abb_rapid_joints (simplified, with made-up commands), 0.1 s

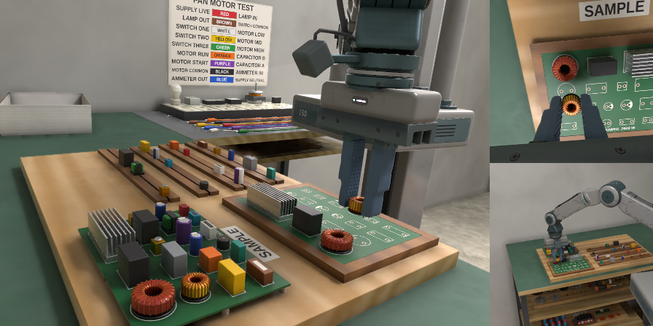R joints -50 59 -1 62 1 59 41, 493 500 76, 0 -1 -100, 13 -99 1, 21. Torso joints 537. Camera 784 785 216, -45 -86 -26, -89 45 6
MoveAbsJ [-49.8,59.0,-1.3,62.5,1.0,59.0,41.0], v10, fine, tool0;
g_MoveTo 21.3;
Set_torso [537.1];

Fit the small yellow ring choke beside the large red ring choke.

MoveAbsJ [-49.9,59.7,-1.3,62.0,1.0,58.7,41.1], v30, fine, tool0;
g_MoveTo 0.0;
